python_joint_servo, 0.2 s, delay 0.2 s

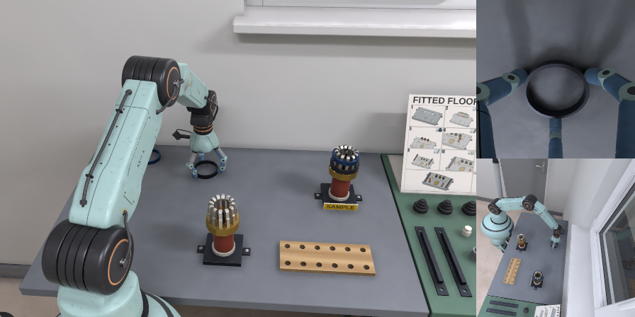R joints 11 52 76 2 47 27, 592 -117 877, 0 1 -100, 77 -64 0, 79, tips 0 -47 147, 42 24 147, -41 24 147. Torso joints 314. Base. Camera -472 -295 1755, 78 5 -62, 6 -100 -1
arm.servo_j([0.194, 0.910, 1.328, 0.032, 0.823, 0.479])
arm.gripper.move(0.079)
arm.move_thumb(0.000, -0.047, 0.147)
arm.move_index(0.042, 0.024, 0.147)
arm.move_middle(-0.041, 0.024, 0.147)
torso.move(0.314)
base.move(0.000, 0.000, 0.000)

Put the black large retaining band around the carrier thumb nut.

arm.servo_j([0.195, 0.892, 1.333, 0.032, 0.835, 0.478])
arm.gripper.move(0.061)
arm.move_thumb(0.000, -0.029, 0.143)
arm.move_index(0.019, 0.010, 0.141)
arm.move_middle(-0.019, 0.010, 0.141)
